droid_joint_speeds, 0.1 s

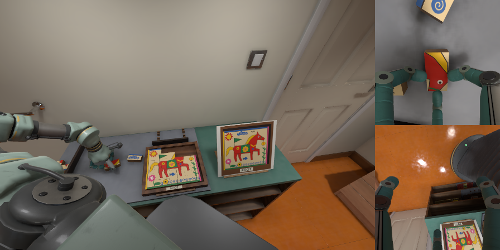R joints 115 85 -83 136 -120 142 90, 266 -382 1098, 0 0 -100, 0 100 0, 142, tips 0 -82 147, 71 41 147, -71 41 147. L joints 50 102 -95 107 -110 52 -99, 204 585 791, 0 0 -100, -5 -100 0, 37, tips 0 27 133, 23 -15 133, -21 -13 131. Torso joints 377. Base. Camera 94 44 1418, 63 39 -67, 52 -85 0

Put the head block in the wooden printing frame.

[0.00, 0.01, 0.00, 0.00, 0.00, 0.00, 0.00, 0.00, 0.000, 0.000, 0.000, 0.000, 0.000, 0.000, 0.000, 0.000, 0.000, 0.01, 0.06, 0.06, 0.05, 0.00, 0.07, -0.04, 0.84, 0.000, 0.000, 0.000, 0.000, 0.000, 0.000, 0.000, 0.000, 0.000, 0.000, 0.000, 0.000, 0.00]
